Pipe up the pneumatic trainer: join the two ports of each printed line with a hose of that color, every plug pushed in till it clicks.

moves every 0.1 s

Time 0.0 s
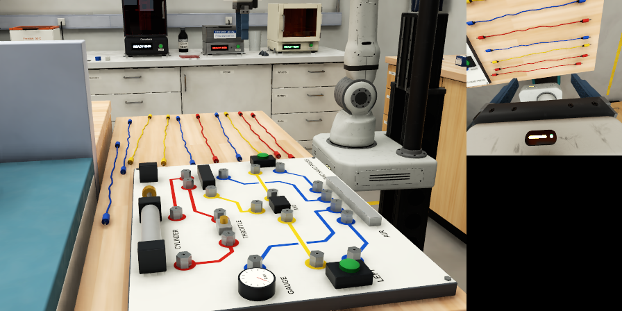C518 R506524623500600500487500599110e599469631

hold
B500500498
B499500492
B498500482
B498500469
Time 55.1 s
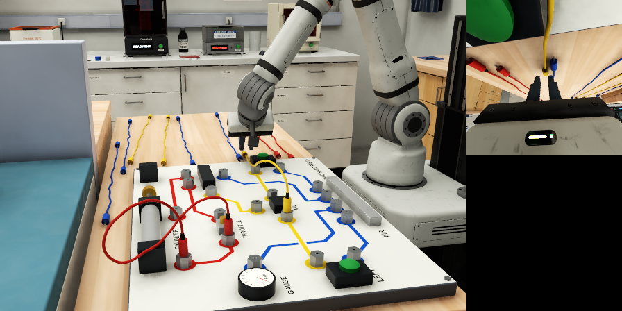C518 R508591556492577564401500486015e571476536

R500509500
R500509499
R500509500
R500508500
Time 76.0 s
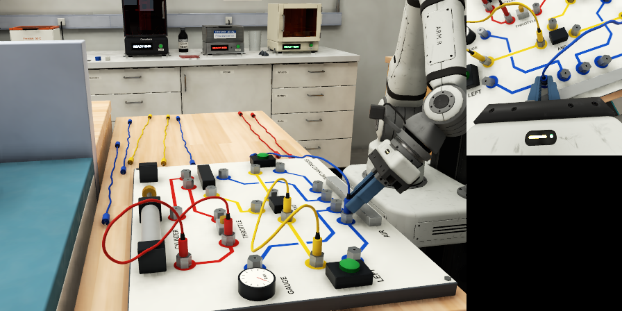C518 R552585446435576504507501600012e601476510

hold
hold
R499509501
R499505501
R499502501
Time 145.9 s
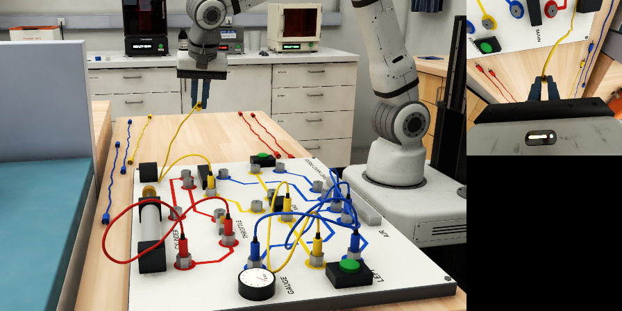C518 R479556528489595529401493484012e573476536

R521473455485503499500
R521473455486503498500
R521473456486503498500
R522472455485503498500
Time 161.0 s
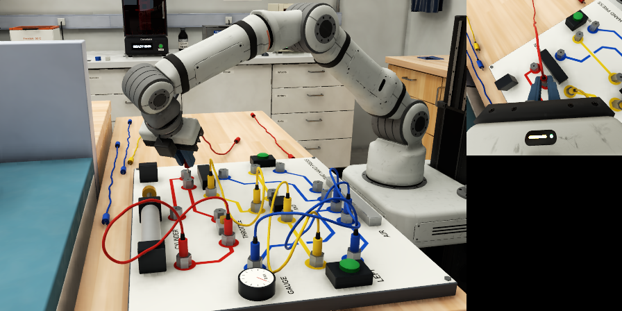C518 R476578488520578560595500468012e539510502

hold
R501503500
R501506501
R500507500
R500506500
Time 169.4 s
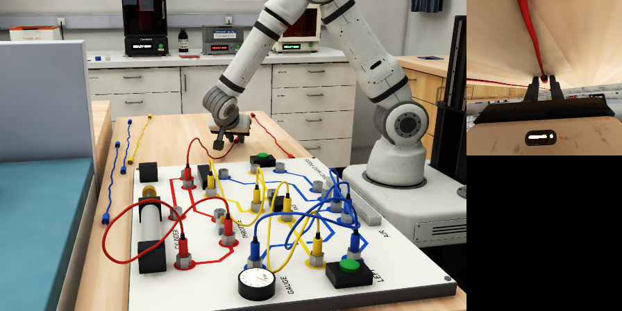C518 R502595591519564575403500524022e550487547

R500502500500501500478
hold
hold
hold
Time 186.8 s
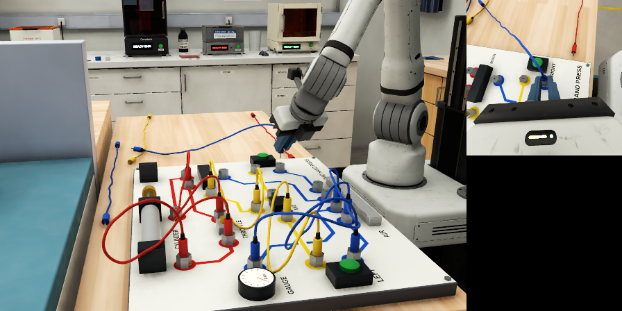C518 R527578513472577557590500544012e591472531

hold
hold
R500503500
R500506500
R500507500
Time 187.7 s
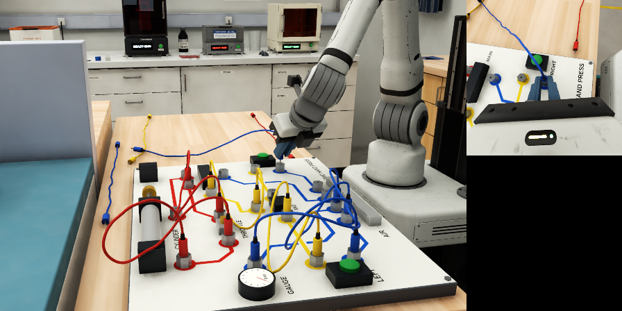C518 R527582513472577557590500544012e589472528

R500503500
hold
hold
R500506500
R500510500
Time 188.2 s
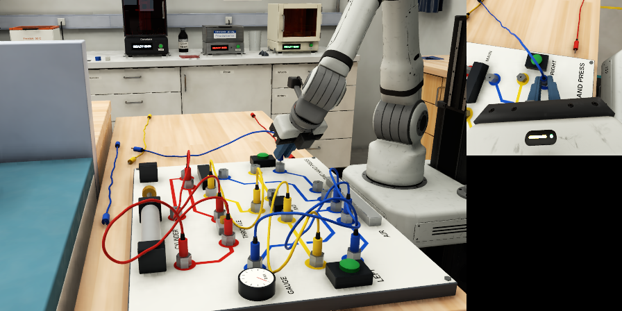C518 R527582513471577558590500544012e589473528

R500513500
R500514500
R500514500
R499512500
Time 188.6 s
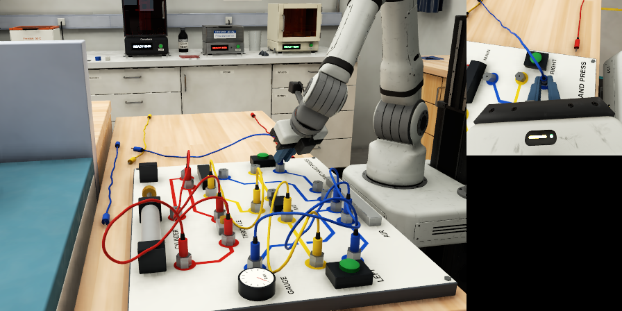C518 R527584513471575559590501544012e587473525

R500512500
hold
R500509500
R500506500
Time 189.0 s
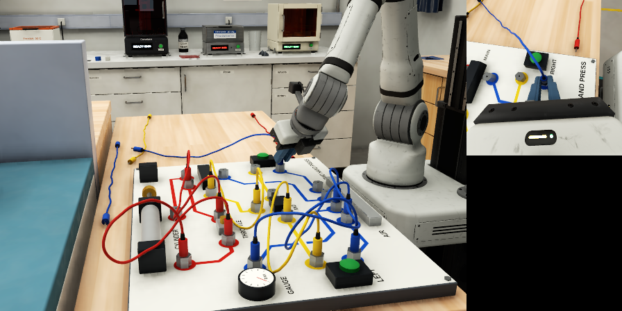C518 R527584513471575559590500544012e587473525

R500502500
R500500500
R500499500
hold
hold
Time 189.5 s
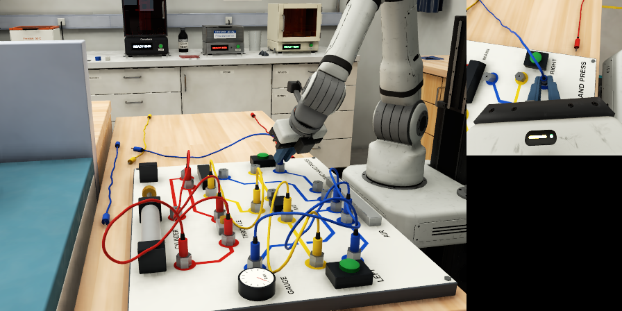C518 R527584513472577558590500544012e588473527

R500499500500500500510
hold
R500500500
hold
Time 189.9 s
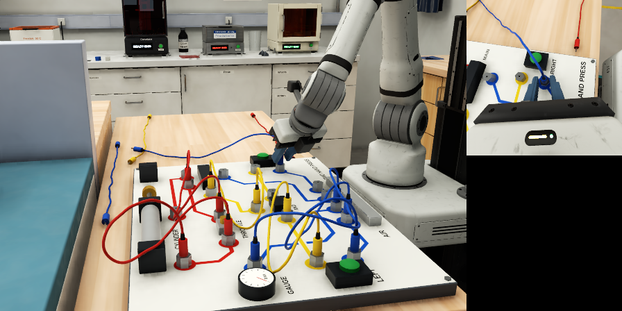C518 R527584513472577558590500544022e588473527

hold
hold
R500498498
R501495495
R503490491500497499500
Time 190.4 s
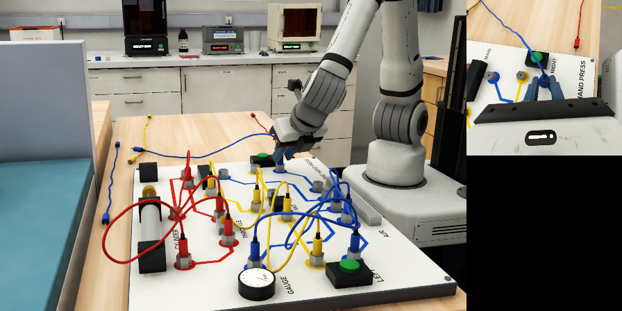C518 R528583511472577557590500545022e588473527

R505483488500493499500
R505477487500488498500
R502472488500483497500
R497470492501478496500
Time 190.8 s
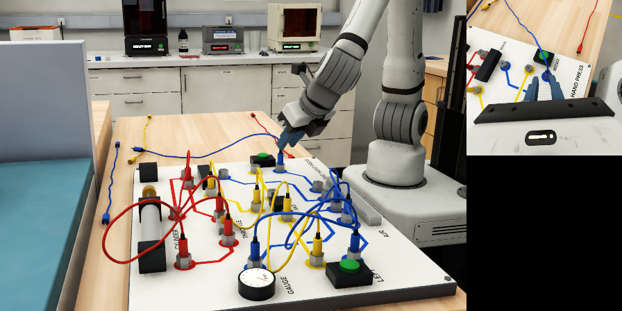C518 R529572506463578551578497562022e595471533

R493470497503474496500
R488473502505472496500
R484476507508472495500
R480481511511473494500
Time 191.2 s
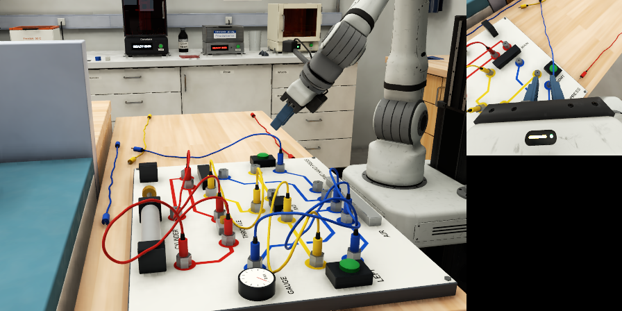C518 R523561508450577540546485587022e604469544

R476485514513475494500
R472490518515476493500
R469495520517477492500
R468499521518478492500
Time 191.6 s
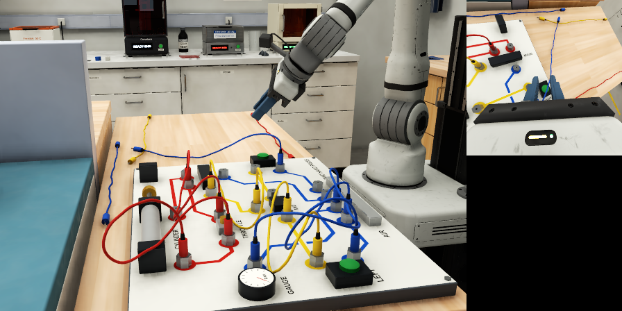C518 R511558516445574538511461591022e606469546

R469502521519479491500
R470505521520480490500
R470507521520480490500
R470508520519480489500
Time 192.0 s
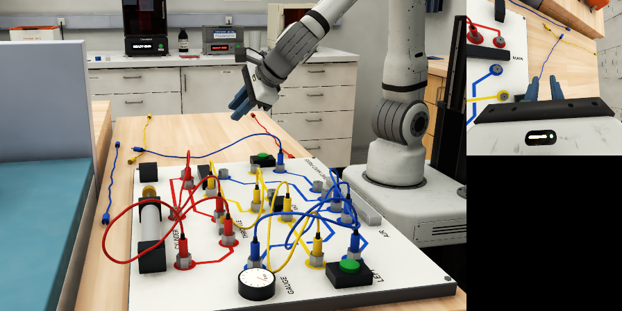C518 R498560525443571542478438575022e599470542

R472508520519480488500
R472509519519480488500
R472509519518480488500
R472509519518480488500
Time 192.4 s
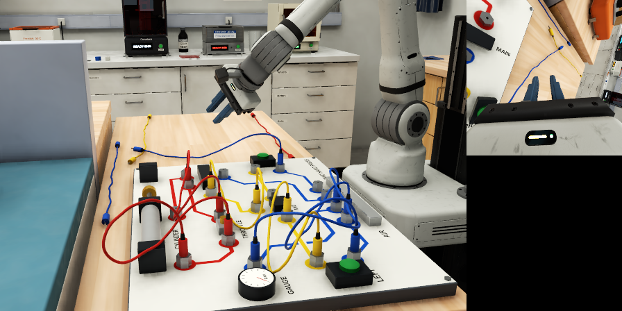C518 R486564533443569545447428545022e590471539

R472509519518479488500
R472509519518479488500
R473509519518480488500
R473509519518480488500
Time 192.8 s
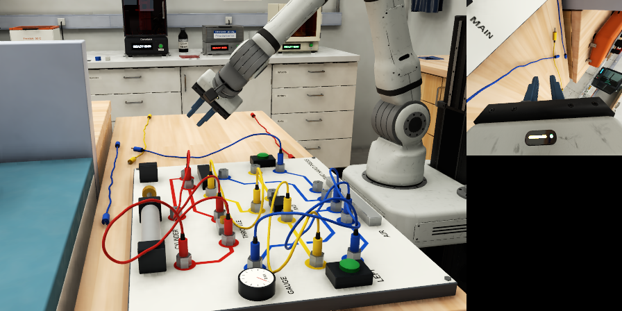C518 R474568541442568546426433506022e580473538

R472509518518479488500
R472509518518479488500
R473509518518479488500
R473509518517479489500
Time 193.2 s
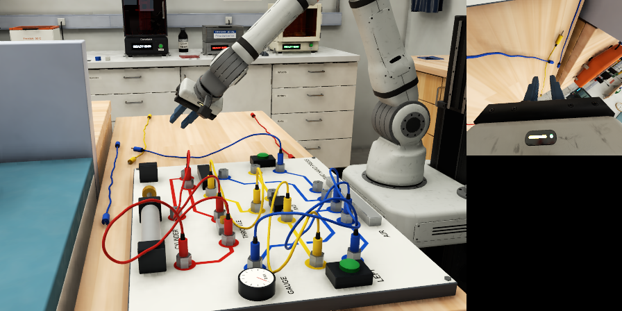C518 R463571548441567545419449470022e570477538

R473508519517479489500
R473509518518479489500
R473510517518479489500
R474511517517480490500
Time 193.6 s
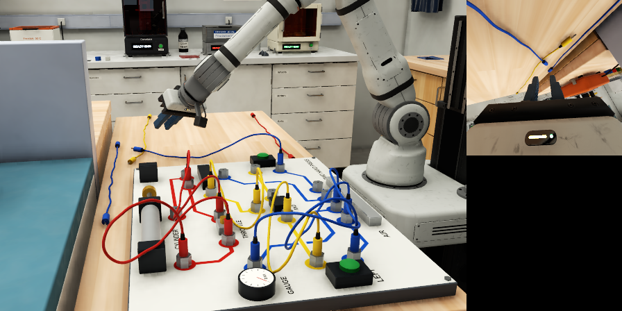C518 R450576557438565544430478432022e560481540

R475512517516482491500
R478513515513485492500
R482514512510489494500
R488512508506493497500
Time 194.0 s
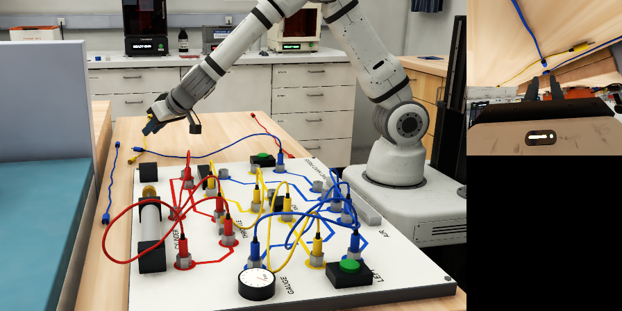C518 R441581563436564543442497418022e551486543

R493509504503497499500
R496504502501499500500
hold
R500500500
hold
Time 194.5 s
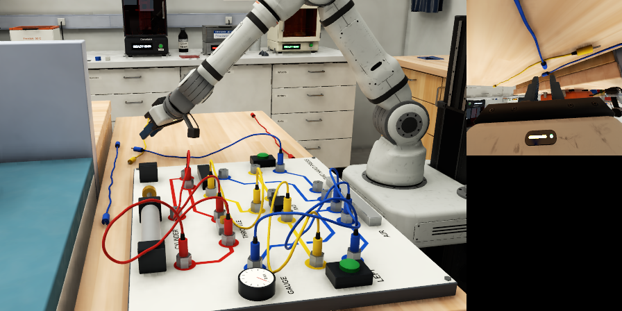C518 R439584564436564542445500417022e549488543

hold
hold
R495504504500498500500
R489509507500496500500
R485514510500495500500
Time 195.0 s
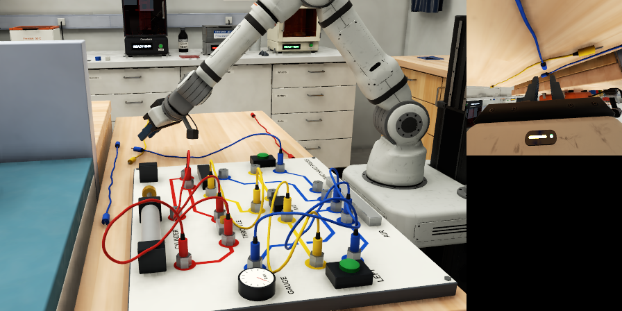C518 R437586565435564541447500415022e547489544

R484517510500495500500
R488517507500496500500
R494516504
R498512501500499500500
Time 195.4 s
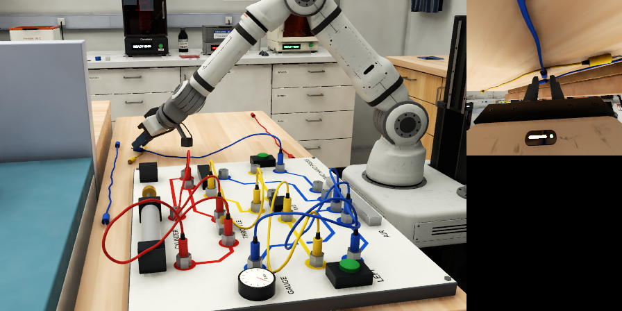C518 R432593568433564537452500412022e541494547

R500509500
R500505500
hold
hold
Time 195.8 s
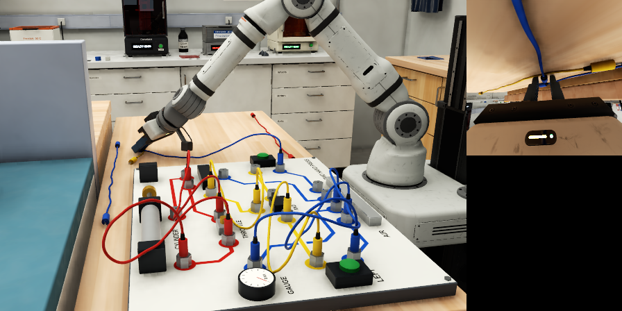C518 R432595568432564537452501412022e540495547

hold
R500503500500500500478
hold
hold
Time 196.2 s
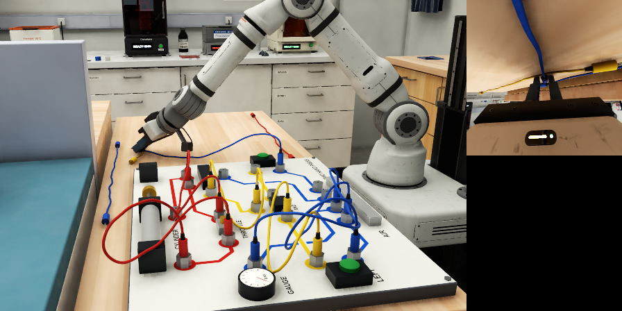C518 R432595569432563537452501412017e539495547

hold
hold
hold
hold
hold
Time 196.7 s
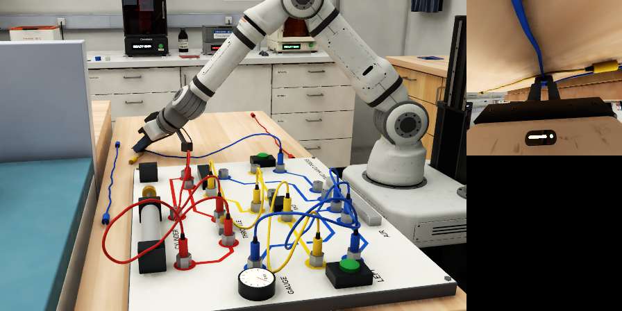C518 R432595569432563537452501412012e539495547

R501498498498500500500
R503492497498501500500
R509481494496504501500
R515473490494507503500
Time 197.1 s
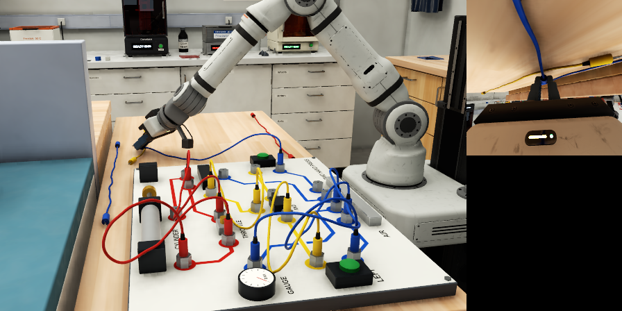C518 R433591567433564537450497413012e542492546

R522469484490511504500
R528468480487514505500
R535469475485516506500
R538471473484518507500
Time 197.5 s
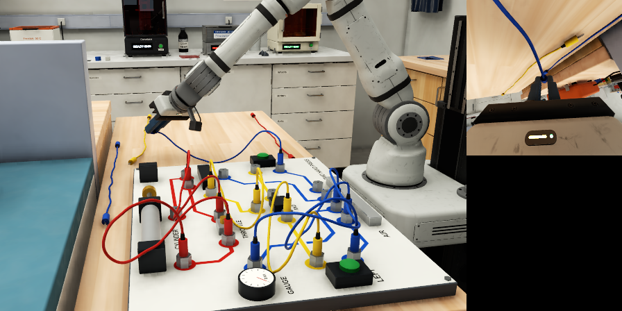C518 R445578559435565538436478427012e556483543

R539473472484519507500
R540474471483519507500
R541475470483518507500
R540475470483518507500
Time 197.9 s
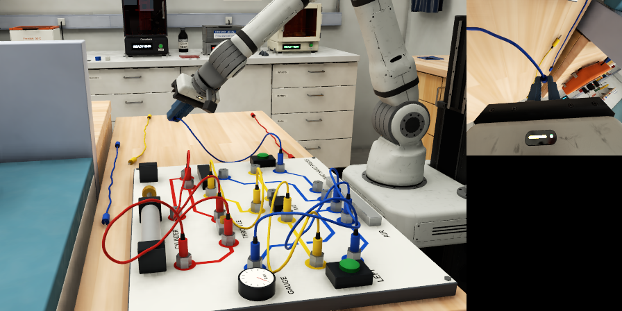C518 R460568548437568539424458451012e574475540

R540475471483519507500
R540475471483519507500
R540475470483518507500
R540475470484518506500
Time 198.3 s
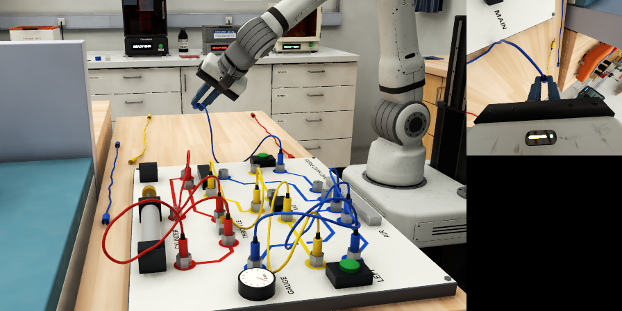C518 R479556533440571538421439489012e591471541

R540474470484518506500
R539474470483519507500
R539475470483519507500
R539475470483518507500
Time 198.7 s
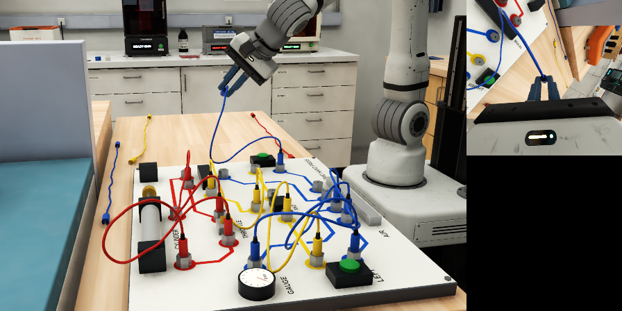C518 R497545521443574536430433526012e604469545

R539474469483518507500
R540474469483519507500
R540476469483519507500
R540478469483519507500
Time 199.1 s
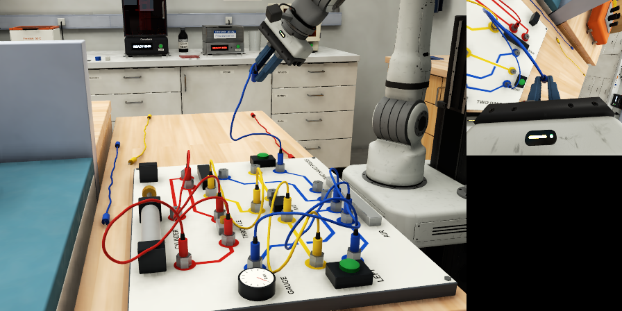C518 R514535508444576532449437559012e612469552

R541482468483519508500
R541488467483519508500
R540497467482519508500
R539506469481520507500
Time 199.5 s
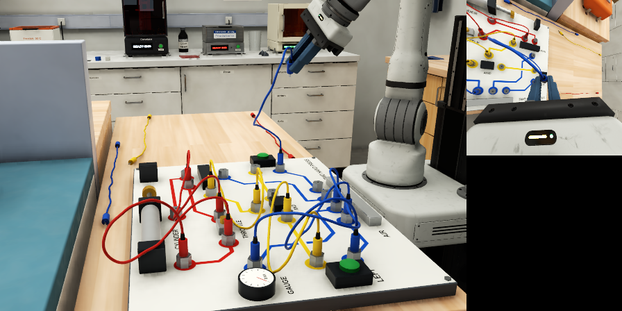C518 R532530494443577528476452584012e612470556

R534519473481520507500
R527530478482520508500
R519541484483519508500
R513548489484517507500
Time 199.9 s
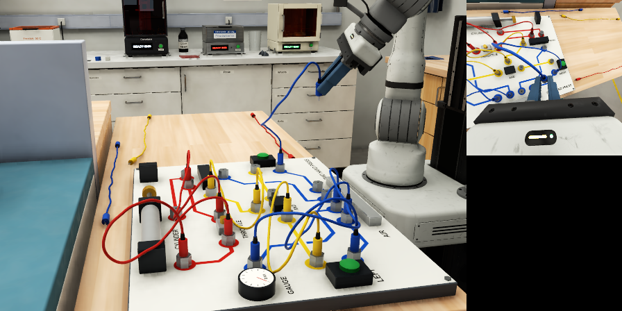C518 R543539485442578525503472596012e609469553

R507552493486515505500
R504552496488513504500
R501550499490510504500
R499546501492507503500
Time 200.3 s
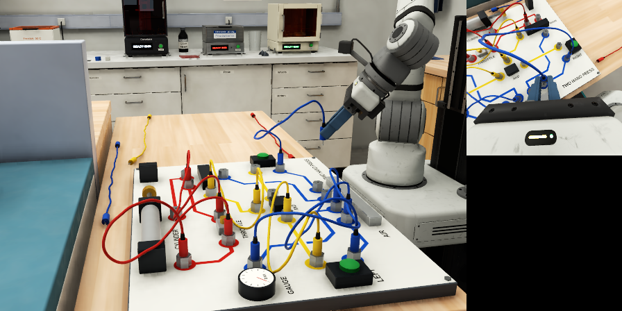C518 R546561483441577522526492596012e606469544

R498538501495505502500
R497530501497503501500
R498519501498502500500
R499510501
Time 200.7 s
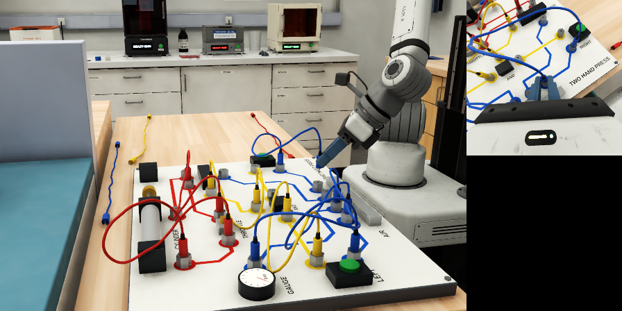C518 R545577483440577521532500595012e603470536

hold
R499501500
hold
hold
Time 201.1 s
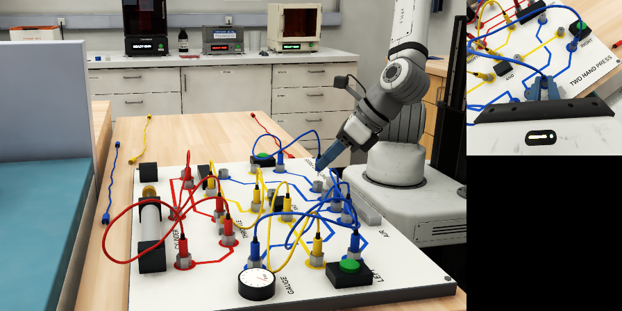C518 R544578483440577521533500595012e602470535

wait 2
R500502500
R500505500
R500507500
R500507500
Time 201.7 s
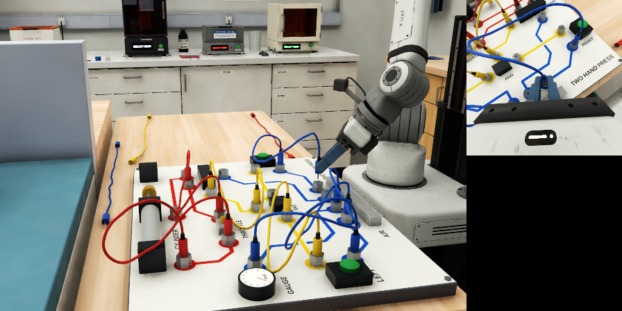C518 R544580483440577521533500595012e602470534

R501506500
R501506500
R500505500
R499503500
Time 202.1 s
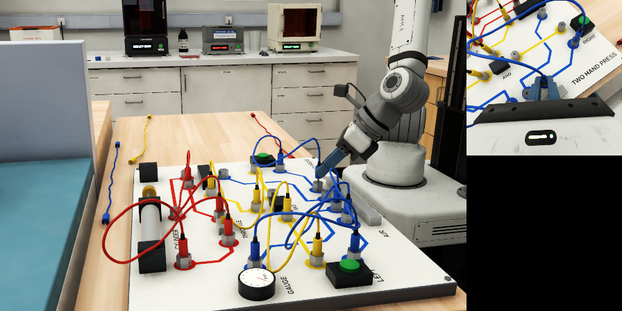C518 R545582483440577521533500595012e601470532

hold
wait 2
R500505500
R500509500
R499512500
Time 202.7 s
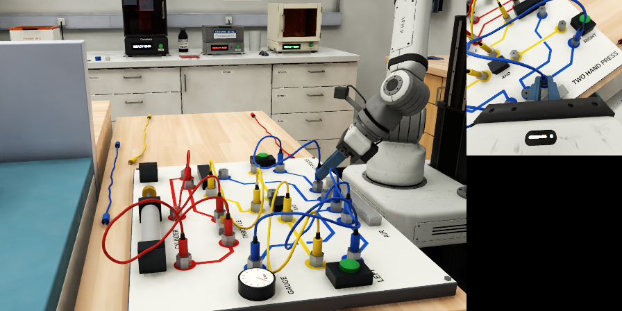C518 R545584483440577521533500595012e601471530

R499513500
R499513500
R499511500
hold
